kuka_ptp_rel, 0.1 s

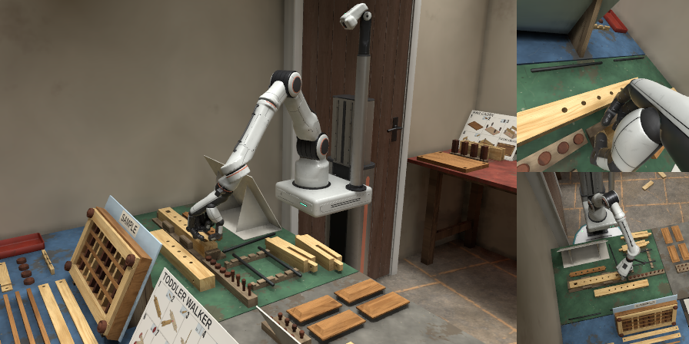R joints -21 31 105 -57 48 98, 648 134 853, -2 15 -99, 58 -80 -13, 5, tips 25 48 155, 25 86 157, 9 61 105, -14 57 94, -30 55 84. Torso joints 523. Base. Camera 1351 1583 1595, -52 -81 -29, -84 54 0

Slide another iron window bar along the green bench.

PTP_REL {A1 1.36, A2 1.49, A3 -2.49, A4 3.05, A5 -2.91, A6 -5.42}
GRIP(4.5)
